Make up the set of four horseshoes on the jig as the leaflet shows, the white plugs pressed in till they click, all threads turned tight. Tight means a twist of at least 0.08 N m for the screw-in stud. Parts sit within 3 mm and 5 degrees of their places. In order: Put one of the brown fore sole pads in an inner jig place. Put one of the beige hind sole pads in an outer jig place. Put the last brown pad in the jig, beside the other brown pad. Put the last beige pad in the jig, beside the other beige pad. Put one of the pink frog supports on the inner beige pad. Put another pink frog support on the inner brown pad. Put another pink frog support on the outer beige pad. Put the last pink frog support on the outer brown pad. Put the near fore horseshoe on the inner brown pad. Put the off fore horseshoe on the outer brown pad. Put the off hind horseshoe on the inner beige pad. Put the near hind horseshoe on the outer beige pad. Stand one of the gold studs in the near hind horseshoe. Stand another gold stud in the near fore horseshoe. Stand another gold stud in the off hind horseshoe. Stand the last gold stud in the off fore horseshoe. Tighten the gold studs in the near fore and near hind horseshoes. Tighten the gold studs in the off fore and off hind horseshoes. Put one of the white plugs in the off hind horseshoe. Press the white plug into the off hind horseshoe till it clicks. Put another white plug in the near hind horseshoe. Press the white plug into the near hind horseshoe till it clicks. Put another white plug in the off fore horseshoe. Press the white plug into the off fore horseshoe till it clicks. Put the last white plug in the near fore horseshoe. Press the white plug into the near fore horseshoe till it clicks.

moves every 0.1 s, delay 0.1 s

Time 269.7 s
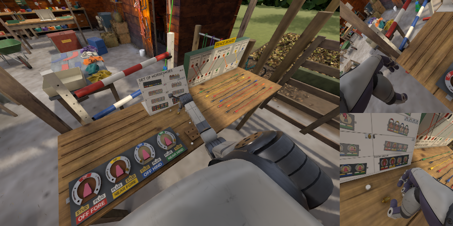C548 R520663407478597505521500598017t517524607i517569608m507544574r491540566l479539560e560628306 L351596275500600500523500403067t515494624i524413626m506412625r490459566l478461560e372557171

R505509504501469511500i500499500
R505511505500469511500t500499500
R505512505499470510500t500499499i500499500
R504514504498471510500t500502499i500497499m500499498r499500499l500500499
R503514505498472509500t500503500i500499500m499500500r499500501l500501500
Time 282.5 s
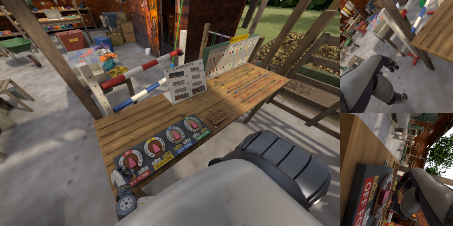C548 R442666296515548586402499518003t518533607i518559608m507544567r490542560l479540554e540639259 L351596275500600500523500403067t515494624i524413626m506412625r490459566l478461560e373557172

R497509498e495500507
hold
hold
hold
hold
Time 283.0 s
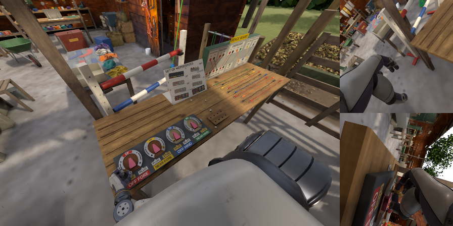C548 R441668295515547587402498518003t518533607i518559608m507544567r490542560l479540554e538639261 L351596275500600500523500403067t515494624i524413626m506412625r490459566l478461560e372557171

R500500501502500498500e498500504
R500499500504500497500e496500508
R499499499507500496500
R499499499507500497500e493500510
R499500499506500497500
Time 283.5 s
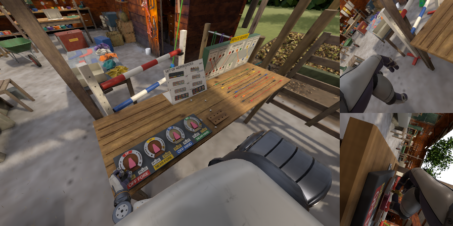C548 R441668295517541590402501518003t518533607i518559608m507544567r490542560l479540554e537639263 L351596275500600500523500403067t515494624i524413626m506412625r490459566l478461560e372557171

R500500500504500498500e495500511
R500500500503500499500
hold
hold
hold
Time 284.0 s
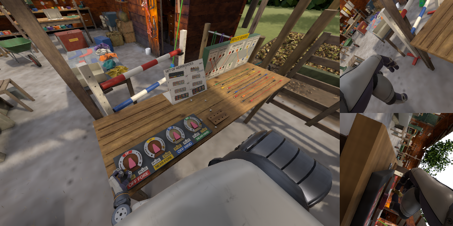C548 R441667295518535592402502518003t518533607i518559608m507544567r490542560l479540554e535638267 L351596275500600500523500403067t515494624i524413626m506412625r490459566l478461560e372557171

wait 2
R500502499e499500504
R500503499e497499507
R500505499e497499509
R500505500e497499508
Re498500506
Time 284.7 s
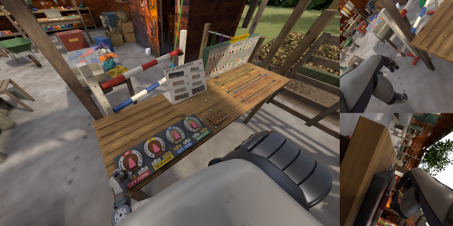C548 R441669295518535592402502518003t518533607i518559608m507544567r490542560l479540554e534638269 L351596275500600500523500403067t515494624i524413626m506412625r490459566l478461560e372557171

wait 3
Rt500501500i500498499
Rt501500500i500499500
Rt500498500i500502500
Rt500495501i500505500
Rt499494501i499508500m500500502r500500501l500500501
Rt499496500m500500504r500499503l500500502
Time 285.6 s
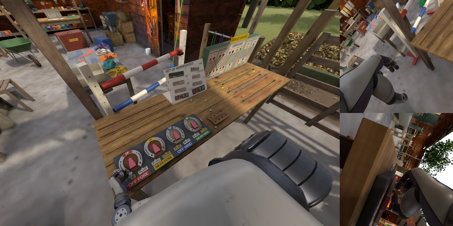C548 R441669295518535592402502518008t518530607i518562608m507544567r490542560l479540554e534638270 L351596275500600500523500403067t515494624i524413626m506412625r490459566l478461560e372557171

Ri499503500m500500505r500498503
Rm500500504r500498503l500500502
R499496497m500500503r500500502l500500502
R498489493r500500502e497500500
R499483490497498500500l500500502e499499507
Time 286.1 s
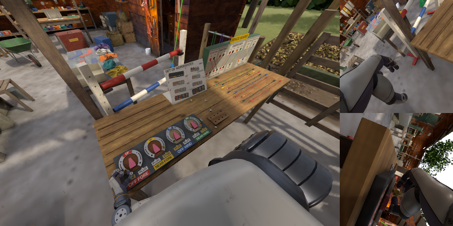C548 R440668294518535592402502518013t517527607i517567608m507543573r490540565l478540558e534638270 L351596275500600500523500403067t515494624i524413626m506412625r490459566l478461560e372557171

R501480491491495501500r500500501e507500514
R506479496484490501500e520500518
R512478503478486501500l501499501e532500523
R519477511474484501500m500500501e539497531
R524477518471483500500e541493540
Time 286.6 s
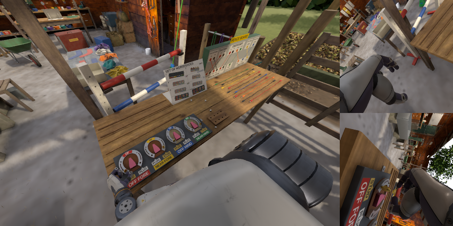C548 R444659293503560580400504500013t517527607i517567608m507543574r490540566l479539560e544638280 L351596275500600500523500403067t515494624i524413626m506412625r490459566l478461560e372557171

R527478523471483498500e539487548
R528481526471483496500e537480552
R529484528471483495500e535475552
R528487528472483494500e532470553
R527490527472483492500e525467551
